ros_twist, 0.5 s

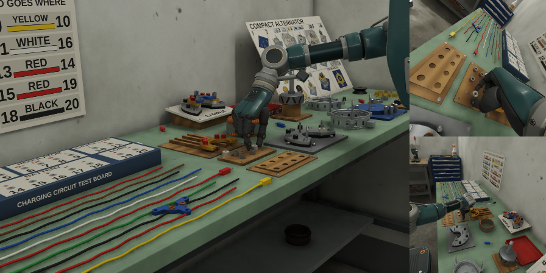R 545 -145 15, 0 0 -100, 8 100 0, 11, tips 15 28 124, 15 65 126, 7 44 74, -10 40 66, -21 39 59. Base. Camera -178 815 368, 66 -71 -27, -74 -67 -4

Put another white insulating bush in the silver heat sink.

twist: {linear: {x: 0.000, y: 0.000, z: 0.000}, angular: {x: 0.00, y: 0.00, z: 0.00}}
gripper: {position: 0.000}
thumb: {thumb_x: 0.000, thumb_y: 0.008, thumb_z: 0.000}
index: {index_x: 0.002, index_y: -0.012, index_z: -0.002}
middle: {middle_x: 0.000, middle_y: 0.000, middle_z: 0.000}
ring: {ring_x: 0.000, ring_y: 0.000, ring_z: 0.000}
little: {little_x: 0.000, little_y: 0.000, little_z: 0.000}
cmd_vel: {linear: {x: 0.000, y: 0.000}, angular: {z: 0.000}}
